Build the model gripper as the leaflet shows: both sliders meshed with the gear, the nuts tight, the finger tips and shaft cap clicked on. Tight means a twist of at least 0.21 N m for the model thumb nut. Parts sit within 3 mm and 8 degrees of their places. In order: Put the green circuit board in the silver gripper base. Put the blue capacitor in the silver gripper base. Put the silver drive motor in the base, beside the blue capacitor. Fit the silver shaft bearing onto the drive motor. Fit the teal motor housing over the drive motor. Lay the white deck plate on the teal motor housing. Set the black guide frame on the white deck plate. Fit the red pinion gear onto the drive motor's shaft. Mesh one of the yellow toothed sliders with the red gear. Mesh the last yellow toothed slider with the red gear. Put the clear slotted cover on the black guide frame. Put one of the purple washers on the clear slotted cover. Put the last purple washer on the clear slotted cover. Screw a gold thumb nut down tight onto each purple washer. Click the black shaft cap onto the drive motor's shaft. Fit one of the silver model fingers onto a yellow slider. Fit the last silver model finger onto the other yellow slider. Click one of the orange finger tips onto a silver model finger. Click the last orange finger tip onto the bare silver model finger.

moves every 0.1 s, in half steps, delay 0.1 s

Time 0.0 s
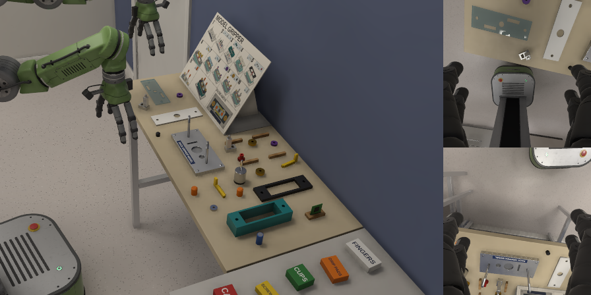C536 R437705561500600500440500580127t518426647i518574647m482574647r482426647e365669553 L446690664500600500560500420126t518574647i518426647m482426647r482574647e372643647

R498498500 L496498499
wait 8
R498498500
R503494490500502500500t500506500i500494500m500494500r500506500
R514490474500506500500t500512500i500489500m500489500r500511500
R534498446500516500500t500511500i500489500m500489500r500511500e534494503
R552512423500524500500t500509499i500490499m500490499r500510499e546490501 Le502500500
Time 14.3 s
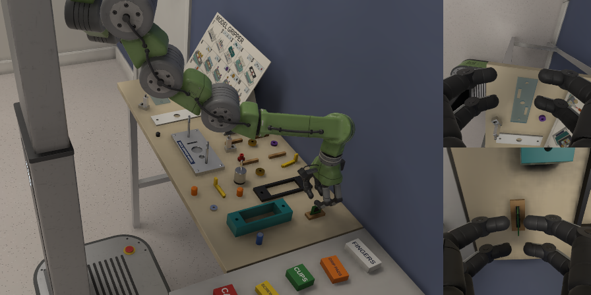C536 R584736526500600500459500591015t518485631i518515631m482515631r482485631e508662525 L426715715500600500585500553044t518530631i518470631m482470631r482529630e416668640

R498502499
R498510499500498500500
R498520499
R500530500500498500500
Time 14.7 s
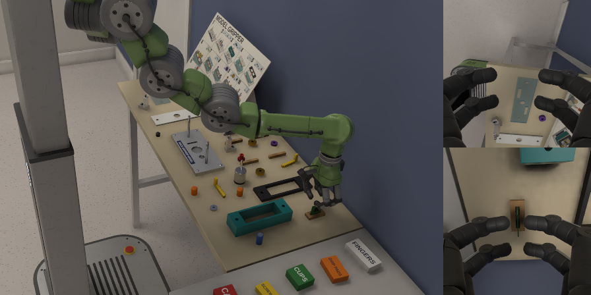C536 R584737527500600500458500591015t518485631i518515631m482515631r482485631e508663525 L426715715500600500585500553044t518530631i518470631m482470631r482529630e416668640

R500532500500498500500
R498526499
R498514499t500503500i500497500m500497500r500503500
R498506499t500502500i500498499m500498499r500502499
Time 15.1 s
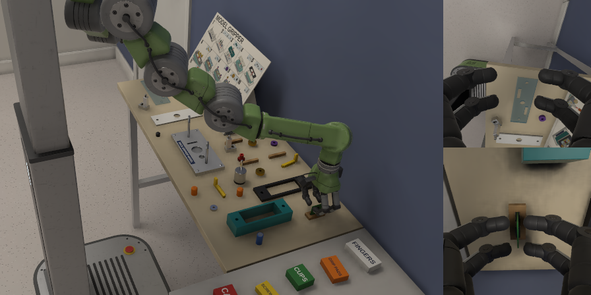C536 R585744527499600500457500590015t518485631i518515631m482515631r482485631e510662525 L426715715500600500585500553044t518530631i518470631m482470631r482529630e416668640

R498502499t500504498i500495497m500495497r500505497
Rt500503500i500496500m500496500r500504500
Rt500501499i500498499m500498499r500502499
Rt500500501i500500501m500500501r500500501
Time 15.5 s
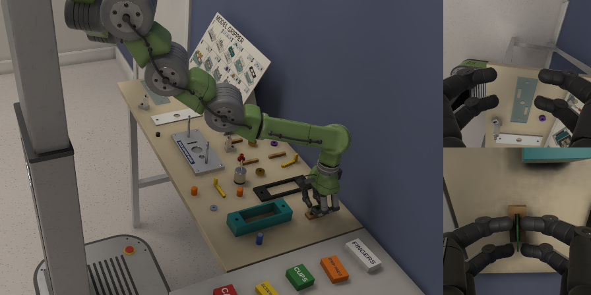C536 R584745527500600500457500590006t518489630i518511629m482511629r482489629e510662525 L426715715500600500585500553044t518530631i518470631m482470631r482529630e416668640

Ri500499500m500499500r500501500
Rt500502499i500496499m500496499r500504499
Rt500504501i500496501m500496501r500504501
Rt500505501i500496501m500496501r500504501
Ri500496501m500502501r500499501
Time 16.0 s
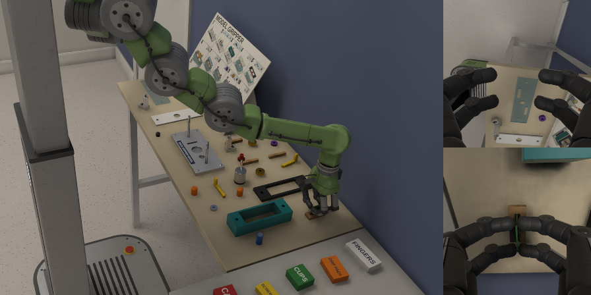C536 R584745527500600500457500590001t518491630i518508630m482508630r482492630e510662525 L426715715500600500585500553044t518530631i518470631m482470631r482529630e416668640

Rt500500498i500498498m500498498r500502498
Rt500502497i500495496m500494496r500505496
Rt500504496i500493494m500491495r500508495
Ri500493496
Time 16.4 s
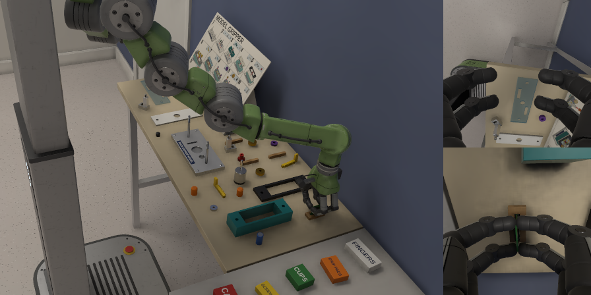C536 R584745527500600500457500590000t518492630i518506630m482507630r482493630e510662525 L426715715500600500585500553044t518530631i518470631m482470631r482529630e416668640

Rm500493496
R498496499
R496482498
R489468504
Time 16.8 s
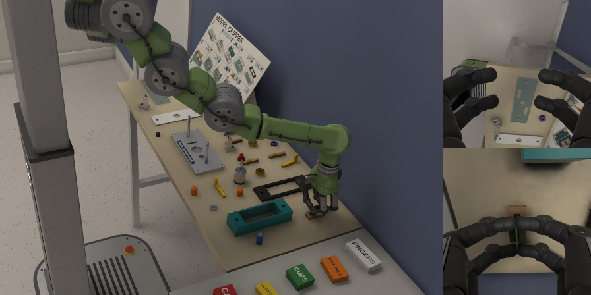C536 R584745527500600500457500590000t518492630i518506629m482507629r482493629e510662525 L426715715500600500585500553044t518530631i518470631m482470631r482529630e416668640

R458458524
R421456545
R398458558
R391458563
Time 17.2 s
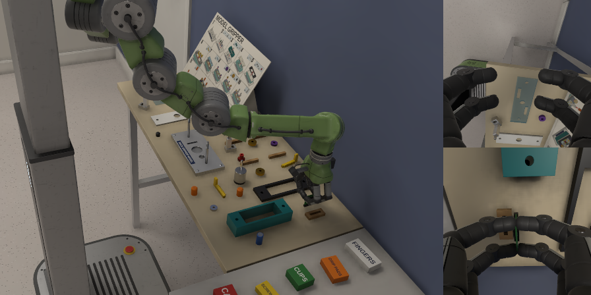C536 R577737531500600500457500590000t518492630i518506629m482507629r482493629e499668527 L426715715500600500585500553044t518530631i518470631m482470631r482529630e416668640

R389460563
R389460563
R389460563
R388460560
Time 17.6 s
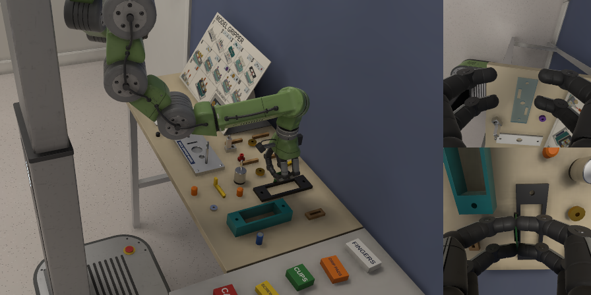C536 R554728545501600500457501590000t518492630i518506629m482507629r482493629e478674529 L426715715500600500585500553044t518530631i518470631m482470631r482529630e416668640

R389458558
R389458558
R387462562
R390470565
